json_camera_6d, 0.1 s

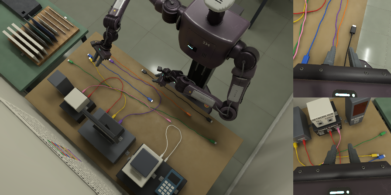R -310 -214 1428, -52 63 58, -57 -76 31, 29. L 58 -127 1536, -55 -1 83, 48 -82 31, 32. Base. Camera 1475, -1 -36 -93
{"right": {"position": [-0.310, -0.214, 1.428], "rotation": [-0.632, 0.170, -0.757, -0.572, -0.761, 0.307], "gripper": 0.029}, "left": {"position": [0.058, -0.127, 1.536], "rotation": [-0.684, -0.569, -0.458, 0.478, -0.823, 0.309], "gripper": 0.032}, "base": [0.000, 0.000, 0.000]}

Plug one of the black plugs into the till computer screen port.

{"right": {"position": [-0.309, -0.214, 1.428], "rotation": [-0.631, 0.169, -0.757, -0.572, -0.760, 0.307], "gripper": 0.029}, "left": {"position": [0.031, -0.163, 1.561], "rotation": [-0.631, -0.648, -0.427, 0.588, -0.758, 0.282], "gripper": 0.032}, "base": [0.000, 0.000, 0.000]}
